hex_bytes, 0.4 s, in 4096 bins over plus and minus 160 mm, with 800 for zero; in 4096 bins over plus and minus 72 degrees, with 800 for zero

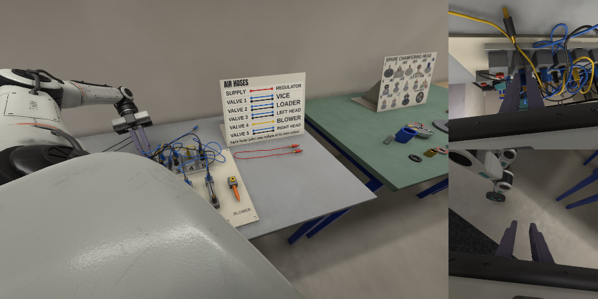R 468 315 -266, -24 94 24, 71 0 71, 27. L -297 421 389, 42 58 -70, 86 -1 51, 13. Base. Head 45 45. Camera 510, 0 71 71, 100 0 0

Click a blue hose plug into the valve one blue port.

800800800800800800CA88627FD850800800800FFF800800800800800
